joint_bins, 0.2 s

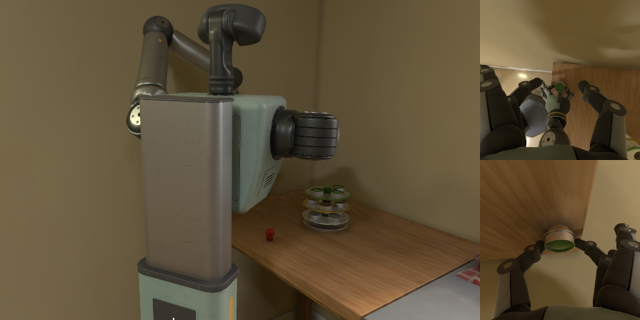R joints 84 -8 -107 83 -47 -20 30, 490 246 34, 28 42 -86, -83 56 1, 44, tips 0 -33 145, 23 88 140, 0 29 146, -23 89 140. L joints 148 21 -138 122 -73 18 -40, 498 278 299, 24 44 -87, 87 -49 0, 59, tips 0 40 145, 23 -101 131, 0 -38 147, -23 -102 129. Torso joints 719. Base. Camera -836 -468 582, 88 41 -22, 42 -91 1

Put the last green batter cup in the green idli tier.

130 129 130 129 126 129 129 59 128 128 128 128 125 129 128 128 128 128 127 129 128 128 128 128 128 128 128 121 128 128 128 128 128 128 128 128 128 128 128 128 128 128 128 128
